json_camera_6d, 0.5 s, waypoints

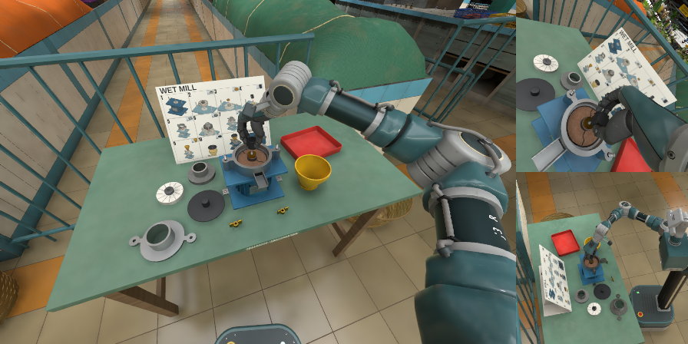R -20 -92 572, 0 68 74, -71 -52 47, 22, tips 14 27 124, 24 64 125, 6 64 125, -10 43 56, -22 42 51. Base. Head -3 47. Camera 570, 0 -67 -74
{"arm": {"position": [-0.020, -0.092, 0.572], "rotation": [-0.704, 0.521, -0.482, -0.710, -0.522, 0.473], "gripper": 0.022, "thumb": [0.014, 0.027, 0.124], "index": [0.024, 0.064, 0.125], "middle": [0.006, 0.064, 0.125], "ring": [-0.010, 0.043, 0.056], "little": [-0.022, 0.042, 0.051]}, "base": [0.000, 0.000, 0.000], "head": [-0.060, 0.828]}

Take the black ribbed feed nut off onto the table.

{"arm": {"position": [0.080, -0.115, 0.581], "rotation": [-0.815, 0.425, -0.393, -0.579, -0.603, 0.549], "gripper": 0.008, "thumb": [0.015, 0.041, 0.120], "index": [0.023, 0.058, 0.123], "middle": [0.006, 0.058, 0.123], "ring": [-0.011, 0.043, 0.056], "little": [-0.022, 0.042, 0.051]}, "base": [0.000, 0.000, 0.000], "head": [-0.062, 0.827]}
